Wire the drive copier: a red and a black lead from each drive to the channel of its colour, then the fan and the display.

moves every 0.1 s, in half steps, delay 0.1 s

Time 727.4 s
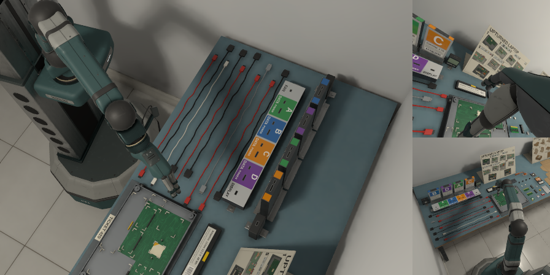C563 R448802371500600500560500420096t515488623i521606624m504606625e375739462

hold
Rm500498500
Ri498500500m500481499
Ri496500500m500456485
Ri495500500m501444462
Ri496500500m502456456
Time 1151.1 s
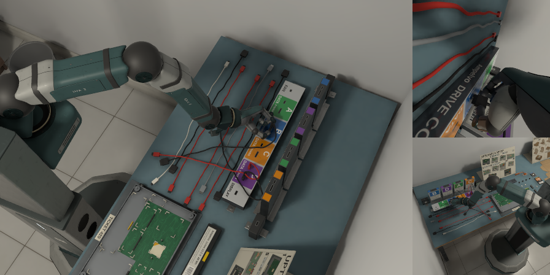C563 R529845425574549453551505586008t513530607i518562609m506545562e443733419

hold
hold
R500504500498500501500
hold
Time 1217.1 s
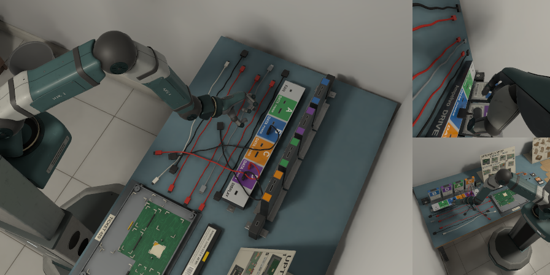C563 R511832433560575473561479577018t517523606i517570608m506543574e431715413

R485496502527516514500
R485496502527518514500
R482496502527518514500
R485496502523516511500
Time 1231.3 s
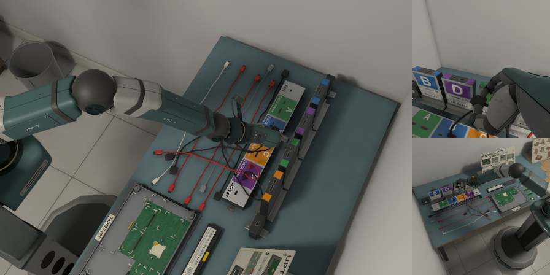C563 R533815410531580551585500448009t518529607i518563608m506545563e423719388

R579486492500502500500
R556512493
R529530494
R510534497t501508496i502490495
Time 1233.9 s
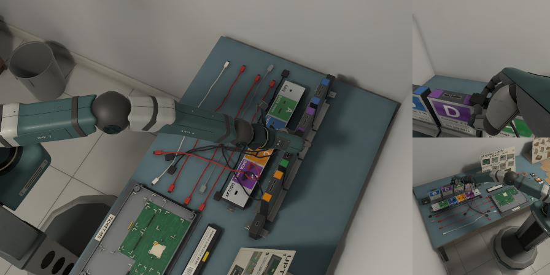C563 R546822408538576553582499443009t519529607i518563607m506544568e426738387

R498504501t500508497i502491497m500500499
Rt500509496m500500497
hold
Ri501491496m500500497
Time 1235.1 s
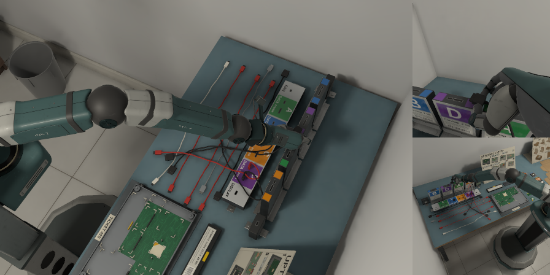C563 R542815409536578551584496446008t518530607i518563608m507545563e425727387

R457496501473478496500i501494498
R456508500471476496500
R456510500471476496500
R455508498471478496500m500500501
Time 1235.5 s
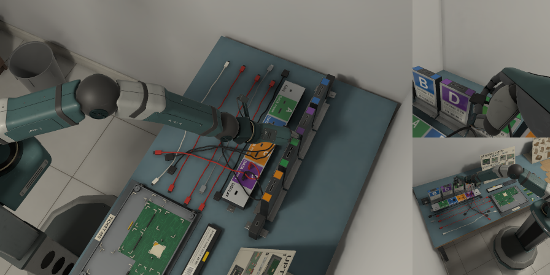C563 R532815408531587539592484463009t518530607i518563609m507545563e422719387

R453506497471478496500
R451508494469478497500
R451508494469478497500
R451504494471478496500
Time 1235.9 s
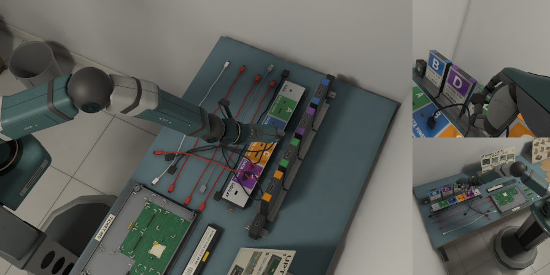C563 R522817406529593524595474484009t518530606i518563609m507545564e420712387

R448504493471478496500
R447504492469478497500
R447502492469478497500
R451502494471478496500
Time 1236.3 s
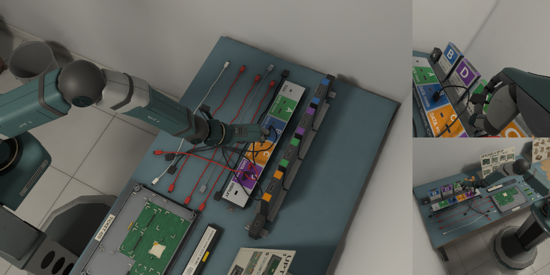C563 R511818404529595508595470506009t518530606i518563609m507545564e417705388

R455504493471478496500
R464504493471478496500
R471506496471478496500
R477508498471478496500
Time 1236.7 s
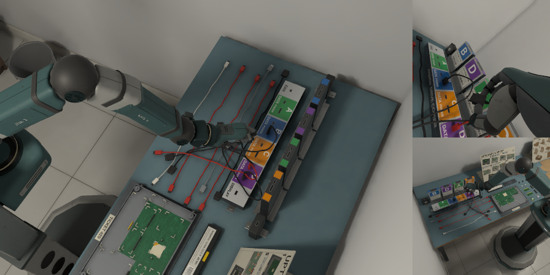C563 R503819402533594492591470528009t518530606i518563609m507545564e415702388

R484508500471478496500
R493510501471478496500
R498512501471478496500
R503512503471478496500
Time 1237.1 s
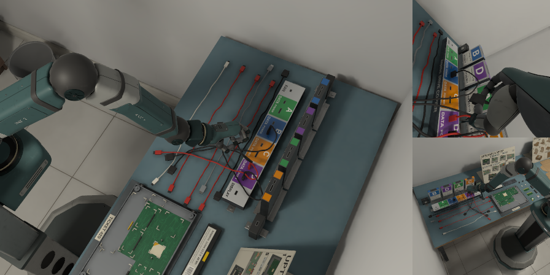C563 R501821401539589478584476549009t518530606i518563609m507545564e415703389

R505512503471478496500
R505512503469478494500
R504512502469478494500t501503499
R505510503472478494500
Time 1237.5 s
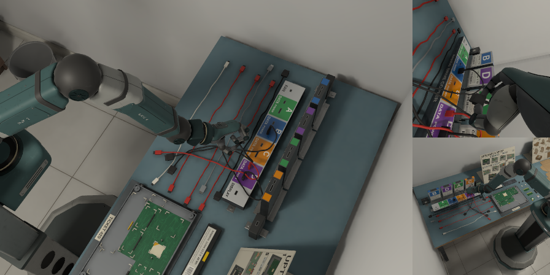C563 R502823401547581466573485567009t518530607i518563609m507545564e416705390

R505510503472478494500
R505510503471478493500
R507510505469478494500
R507512505469478494500
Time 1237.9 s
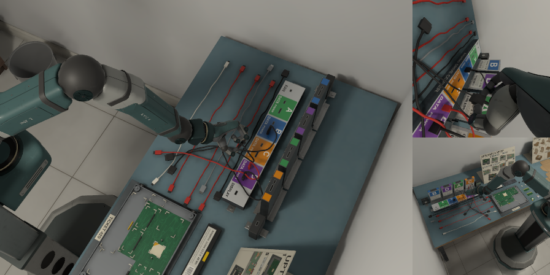C563 R504825402557571458560498580009t519530607i518563608m507545564e417708392

R505518506471478493500
R505532506474480493500
R505544503478484495500
R501552502487490497500
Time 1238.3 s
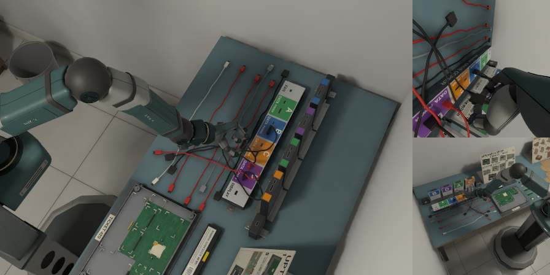C563 R506831402566559454548513587009t519530607i518563608m507545564e420714393

R498546501
R498528501
R500510500
hold
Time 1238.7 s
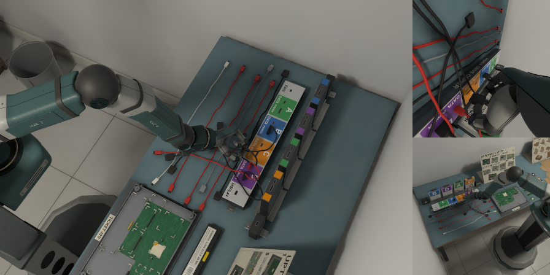C563 R506837403567558454547514587009t519530607i518563608m507545564e422720394

hold
R513510500499500506500
R527520501500502513500
R540524508500502513500
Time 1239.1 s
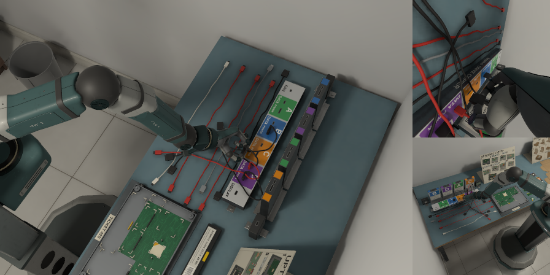C563 R508840402564561454547516587009t519530607i518563608m507545564e422722393

R544522516499500508500i501493497
R538520518t500505498m500500499
R531514513t500506498i502492496
R519508508t499506497i501493497
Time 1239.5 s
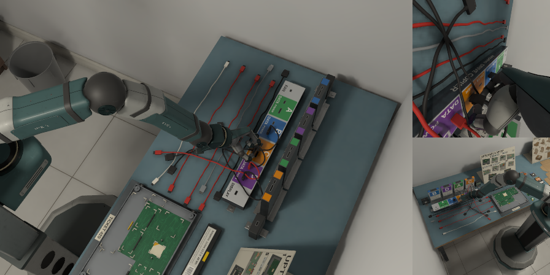C563 R517844405562563454546518587009t519529607i518562608m507545563e424730394

Rt499504498i501494498
hold
hold
R498500501500500500500
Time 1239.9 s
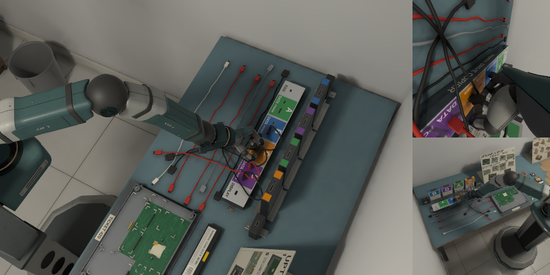C563 R517844406562563454546518587009t518530607i518563609m507545563e424731394

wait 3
R500500503
R500502503
hold
R501502502499498498500
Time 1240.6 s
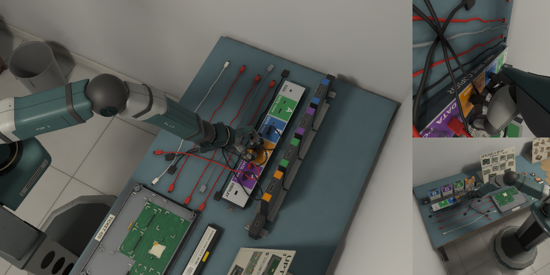C563 R517845406562563454546518587009t518530607i518563609m507545563e424731395

R501502502496496495500
R500502503496496493500
R500502503497496490500
R500502503497496490500
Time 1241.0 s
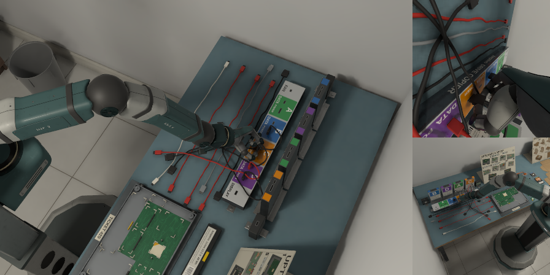C563 R518845406566560454545518588009t517530607i518563609m507545563e424732395

R500502500496496493500t501505498
Rt501506498i501493497
Rt501507497i501492496
Ri502491496
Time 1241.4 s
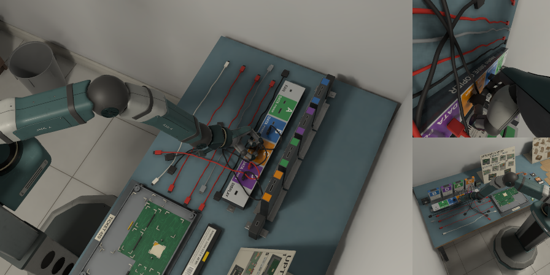C563 R518845406569556454544518588009t517530607i518563609m507545563e424733395

R500500500502502499500t501510496i502489495
R500502500506504498500i502488494
R502504499509506495500t501511495
R500504497511506494500t502510496i502489495
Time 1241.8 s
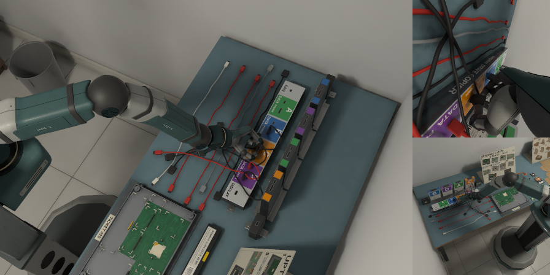C563 R518845406569557455546515588008t517530607i518562609m507545563e425733395

R499506498511506494500t502511495i502488494
R499506498511506494500
R500506497511506494500
hold
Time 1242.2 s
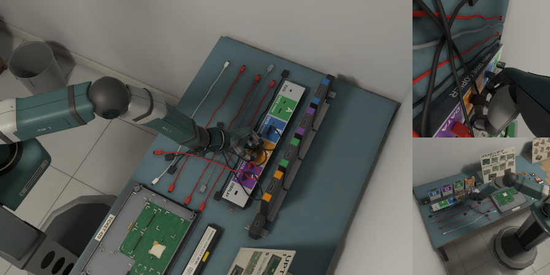C563 R517845406569557456550506586008t516530607i518562608m507545563e425734394

R500506500
hold
hold
R502508499503502497500t503513494i503487493
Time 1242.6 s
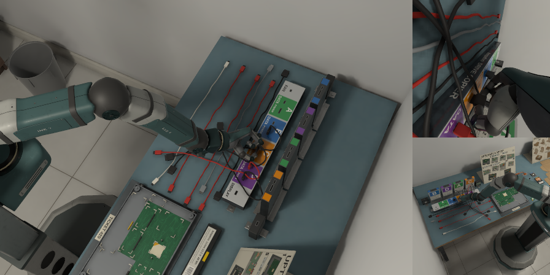C563 R517845406570557456551504586008t516530607i518562608m507545563e425735394

R502510499505502493500t504517491i504483490
R499512498505502493500t504518491
R499512498505502493500
R500514500506502495500
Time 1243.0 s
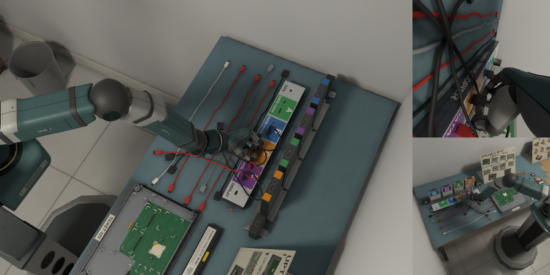C563 R517845406571556457552499585008t515530607i518562608m507545563e425736394

R499516498505502496500
R502514499503502497500
hold
R500514500
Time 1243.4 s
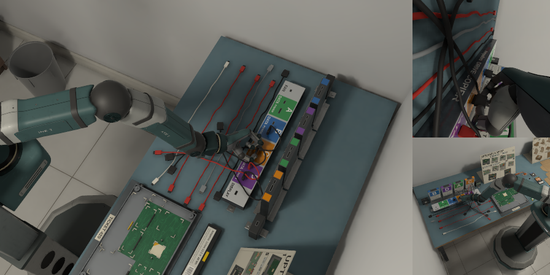C563 R517846406572555458553495585008t514530607i518562607m507545563e425737394

hold
Rt506521489i504480489
R500516500500500500500t507526484i506475484
R500518500502500499500t507527483i506475483
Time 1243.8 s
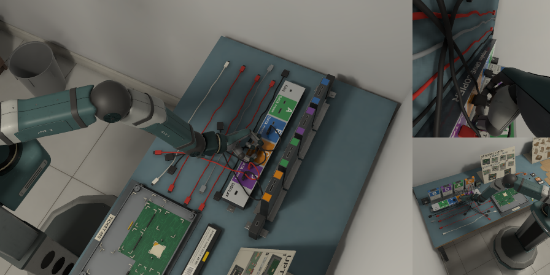C563 R517846406572555458553495585008t514530607i518562607m507545563e425738394

R500520500503502497500
R500522500
R500522500503502500500
R500524500503502500500
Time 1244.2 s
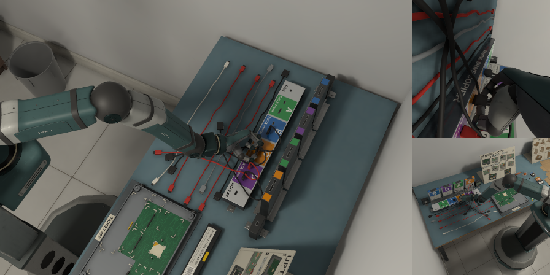C563 R517846406573554459554492584006t513532606i518562607m507545563e425739394

hold
R496520498
hold
hold
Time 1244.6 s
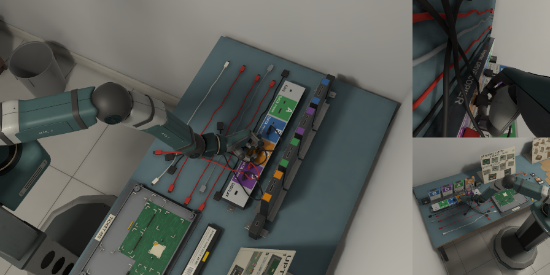C563 R517847406573555459554490583005t511533605i518562607m507545563e425739394

R497520497504502499500
R496522495509504495500
R495524494511504494500
R496524493509504495500
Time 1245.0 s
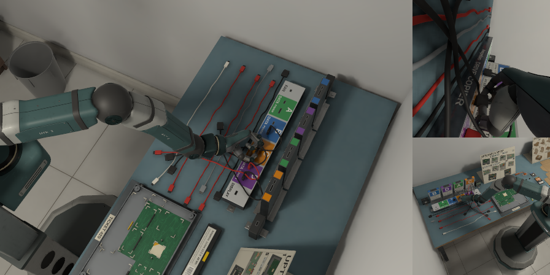C563 R517847406574554460555485582005t510533604i518562608m507545563e425741394

R496524493
hold
hold
R498524494501502502500
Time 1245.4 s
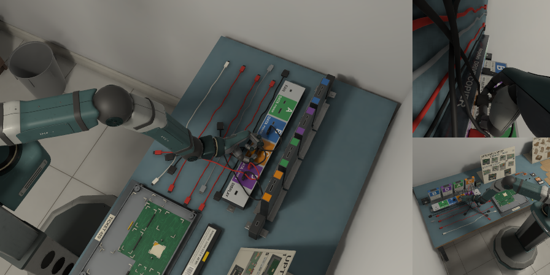C563 R517847405575554461556481581005t510534604i518563608m507545563e425742394

R499526493504502499500
R496528493504502499500t511523487
R496528493504502499500
R496530493503502500500
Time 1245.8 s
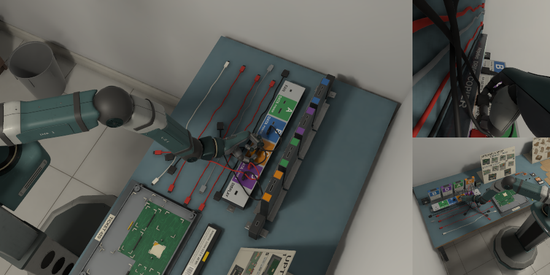C563 R517848405575554462557477579004t509534604i518563608m507545563e426743394

R496528493502502499500
R496526493
hold
hold
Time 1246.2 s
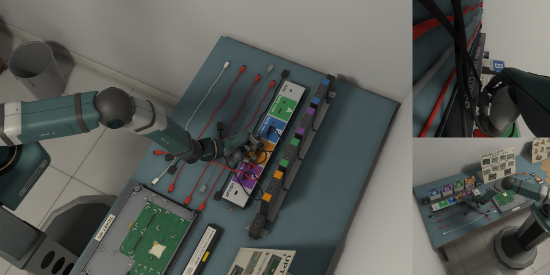C563 R517848405575554463557475578004t509534604i518563608m507545563e426744393

R499520496495500504500t510520489i505475485
R500512497492498506500t510518491i505477487
R503506500486496509500t510516492i504479488
R503502500482494510500t509516492i504480489
R504498502481492508500t508516492i504481490
